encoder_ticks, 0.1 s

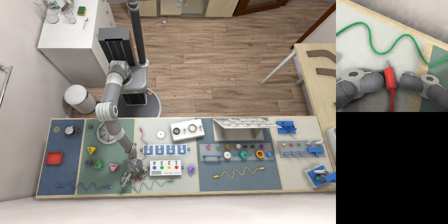R joints 5 62 13 101 12 -38 72, 784 83 791, 76 12 -63, 29 -94 17, 20, tips 0 -23 158, 30 125 157, 0 20 160, -30 123 158. Torso joints 789. Base. Camera 767 264 2279, -33 5 -94, 6 100 3
2108,2753,2194,3201,2180,1617,2868,20,0,-23,158,30,125,157,0,20,160,-30,123,158,789,0,0,2048

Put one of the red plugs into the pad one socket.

2105,2755,2191,3200,2183,1614,2865,12,0,-18,158,30,125,157,0,15,160,-30,125,157,789,0,0,2048
